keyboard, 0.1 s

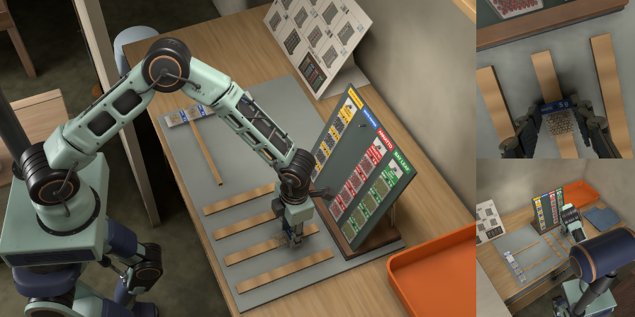R 97 1259 699, 0 100 0, 38 0 -93, 43. Base. Camera 1303, -2 80 60, 100 3 0

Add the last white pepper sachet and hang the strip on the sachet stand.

> x12
